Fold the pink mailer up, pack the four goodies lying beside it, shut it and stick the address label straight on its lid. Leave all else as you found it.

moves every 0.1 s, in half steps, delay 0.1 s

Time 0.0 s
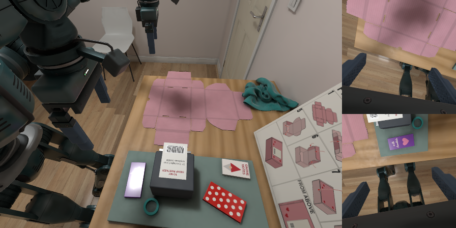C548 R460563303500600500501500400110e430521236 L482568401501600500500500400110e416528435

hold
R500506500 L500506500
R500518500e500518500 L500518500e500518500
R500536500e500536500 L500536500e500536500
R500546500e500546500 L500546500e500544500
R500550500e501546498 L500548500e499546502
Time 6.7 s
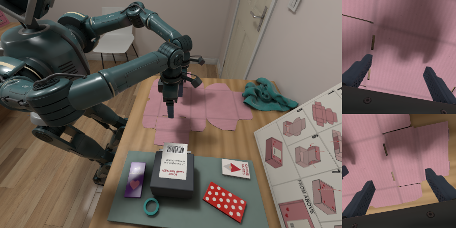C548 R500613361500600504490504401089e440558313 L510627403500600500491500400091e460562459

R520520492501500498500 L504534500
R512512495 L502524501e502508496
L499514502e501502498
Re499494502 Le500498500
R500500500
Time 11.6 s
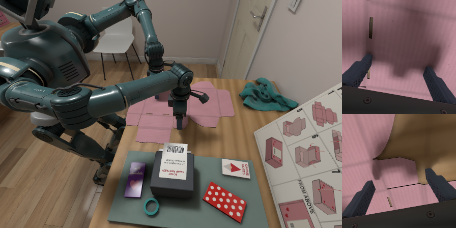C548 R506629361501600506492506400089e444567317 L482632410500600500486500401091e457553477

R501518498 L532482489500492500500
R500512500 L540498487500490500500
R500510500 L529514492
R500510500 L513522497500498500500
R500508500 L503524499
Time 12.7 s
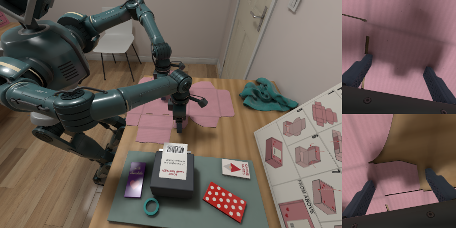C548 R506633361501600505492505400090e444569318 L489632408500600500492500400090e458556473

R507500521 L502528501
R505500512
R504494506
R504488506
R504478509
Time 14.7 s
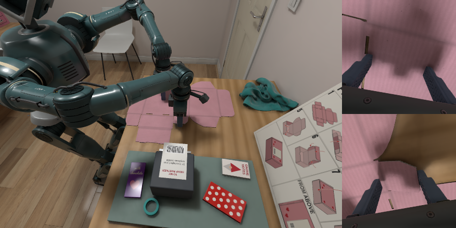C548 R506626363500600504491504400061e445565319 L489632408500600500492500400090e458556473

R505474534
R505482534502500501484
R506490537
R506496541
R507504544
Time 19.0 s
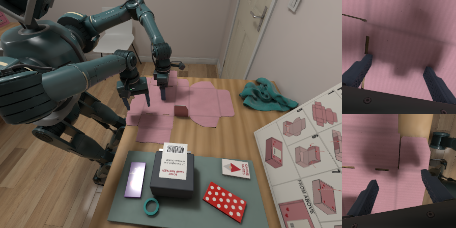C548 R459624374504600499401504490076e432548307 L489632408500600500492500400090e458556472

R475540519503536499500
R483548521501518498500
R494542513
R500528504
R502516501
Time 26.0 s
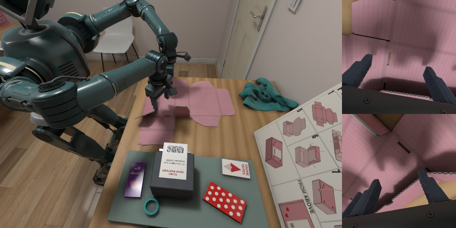C548 R485623380500599510448509415066e441559314 L498625417500600498492498400091e457554478

R496516525488448496500 L549500536
R496520525488450496504 L549500536498500499500
R495526524489456499500 L551502537498500499500
R496534521494464499500 L548508533497500501500
R499542515500480500500e510514516 L535522524497500501500
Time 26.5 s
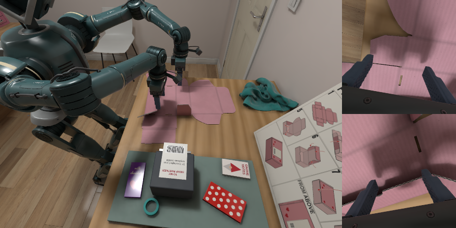C548 R484626386500600499489499401077e445560323 L511625427499600495492495400088e458559480

R501552507 L521534512
R499558506 L513534506
R497562505 L506526501
R496564507 L503518499
R495566506510500503500 L503516499
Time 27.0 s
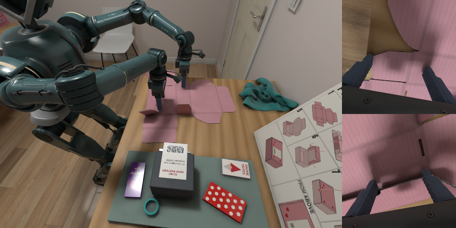C548 R485629386502600495492495400078e446561326 L514632428500600495492494400088e459563480

R492560507
R504504500502500501500 L504504500
hold
hold
R499510502509502500500
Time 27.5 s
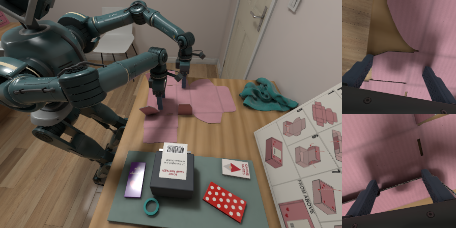C548 R485628386502600492492492401077e446560327 L514632429500600495492495400088e459563480

hold
R499510502 L500502496500498500500
L497498487504490500500
L495500484509486500500
L497512487507490499500
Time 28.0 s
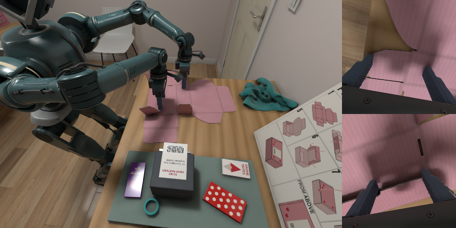C548 R486628386502600493492493401077e446560327 L513632427500600499498499400088e459562477

R504508502 L500520496
R512504504 L501516498500498500500
R521500506506496501500
R528498507510486503500
R521502506514482503500
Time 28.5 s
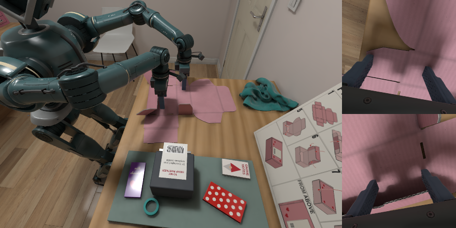C548 R489627387501600496497496400077e447561328 L513632426500600500500500400087e459562476

R513516506513484502500 L500516500
R505528507506490501500
R500530504502496501500
R499526502
R500526500
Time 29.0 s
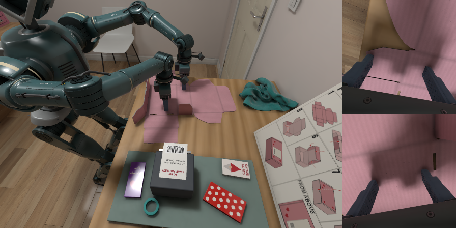C548 R490633388500600502506502400076e447566327 L513632426500600500500500400087e460562476

R500524500 L501516498
R498524499502502501500 L502516496499502502500
R496524500504506502500 L503516495499504502500
R491524500503508504500 L503516490499508502500
R485524499503510504500 L504516487499512502500
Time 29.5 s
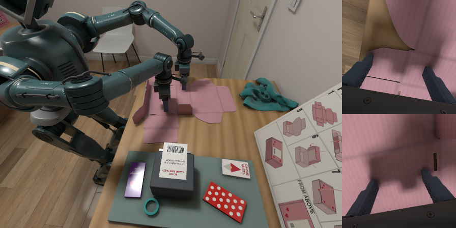C548 R490633388501600501503501400077e447565327 L513632426500600500499500400087e460563475

R483524498504514504500 L505516485500514500500
R481524497504514504500 L505516485500514500500
R480524499504514504500 L505516485499514502500
R480524499504512504500 L504516487500512500500
R485524499504510504500 L504516488500508500500
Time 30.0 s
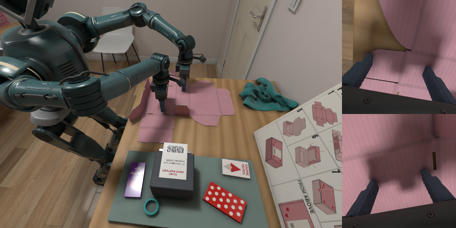C548 R487633387502600501494501400076e447565325 L514632422500600499488500401087e460564472

hold
R489524499 L503516495500504500500
R491524500504504504500
hold
L502516496
R491520500
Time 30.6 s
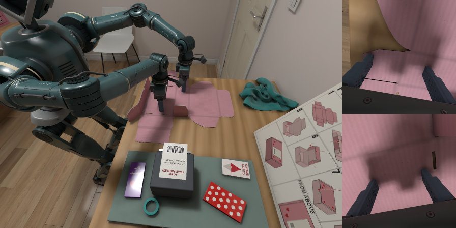C548 R486633387501600501491501400076e446564325 L514632422500600500486500401087e460564472

R488514501
R487512503 L502510501499500502500
R489518504503502504500 L503494513497498501500
R492524503 L503486526496494500500
R493530501 L501492534493492501500
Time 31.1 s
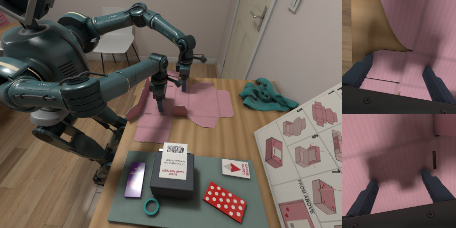C548 R486633388501600501491501400076e446564325 L515631424500600498487498401088e460563475

R493534501 L499510529492492503500
L502520514
L503518504
hold
hold
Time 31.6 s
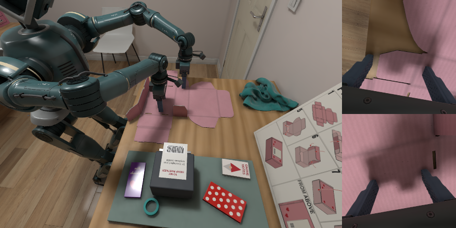C548 R486633388501600501491501400076e446564325 L514632428499600495491495401088e459564479

L502508492
R492532503 L500506482497502501500
L499504479497504501500
L501502480
L502498487
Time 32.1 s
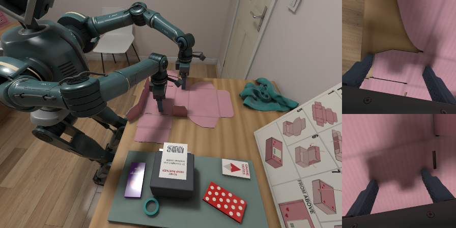C548 R486633388501600501491501400076e446564325 L514633426499600496490496401089e460564477

L502490492
L503478490
L502468487
L501464480e496476489
L500468478498500499496
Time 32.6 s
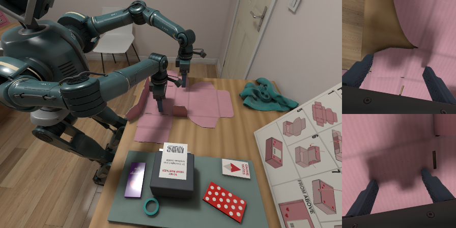C548 R486633388501600501491501400076e446564325 L514626425499600495490495401089e459561476

L502492496
L505522518497502501491
L504538524
L505540518497500501496
L503528508
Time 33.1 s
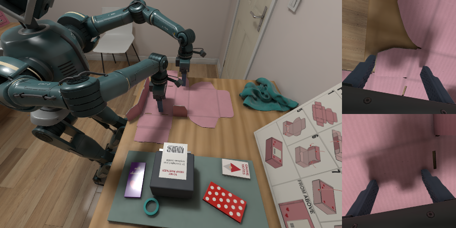C548 R486633388501600501491501400076e446564325 L514630428499600494490494401076e459563479

L503512499500500500496
L503502495
L503498495500500500494
L502484492
L499468484500500500493
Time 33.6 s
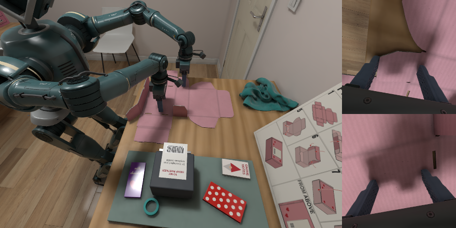C548 R486633388501600501491501400076e446564325 L514630428499600494490494401067e459563479

L500462478
L498466468497502501493
L499474466
L499484470499500502460
L501496480506500505460
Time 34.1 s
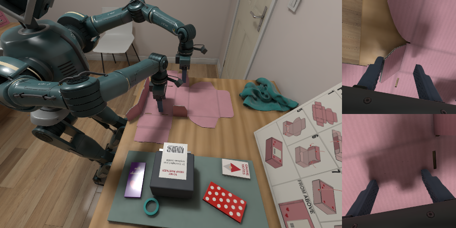C548 R486633388501600501491501400076e446564325 L514621421499600494490494401045e459559474

L504504491511500510460
L508508497509500513464
L507508499504500513500
L505506498501500512500
L505504498500500509500
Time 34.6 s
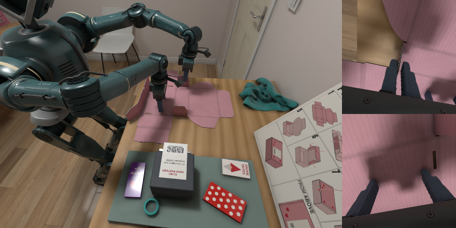C548 R486633388501600501491501400076e446564325 L515622420488599501490499401003e461563464

hold
hold
hold
L502500501499498497507
L495496502499498493500
L485490504500500487500
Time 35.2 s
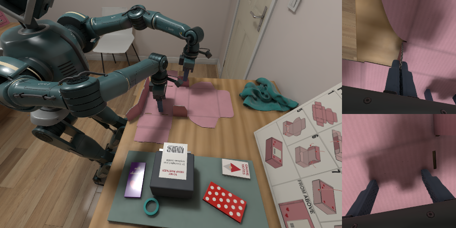C548 R486633388501600501491501400076e446564325 L514622420488599500490499401002e461562466

L473486505500500482500
L462484505498500481500e480456564
L455488505497500479500e474452561
R496532500 L452496503498500477500e472458556
L450504502498502477500
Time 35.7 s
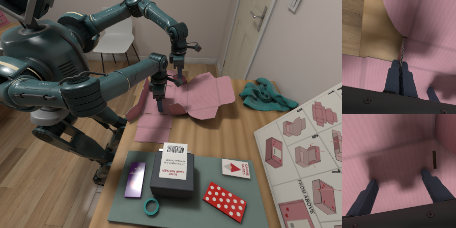C548 R485633388500600501492501400076e446564325 L506619422511599499491500400003e455550482

R496532500504504502500 L452514503497502479500
L454522502496502480500
L459528502498502481500
L463534502497502483500
L472536502498502486500
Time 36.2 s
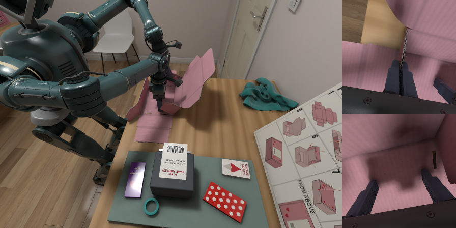C548 R485633388501600501493501400076e446564325 L495621423534594497491500400003e450545491

L479538501499502488500
L485540499498502499500
L489544499500502509500
L496542498502500514500
L501542498499500515500
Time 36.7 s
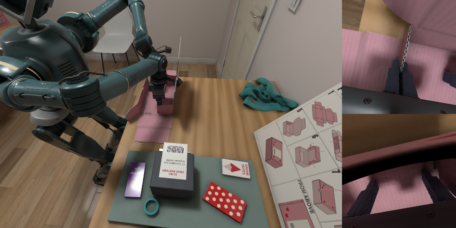C548 R485633388501600501492501400076e446564325 L490628423539592496490500400003e451548490

L505538498500502513500
L505540498501502512500
L505532498500502509500
hold
hold
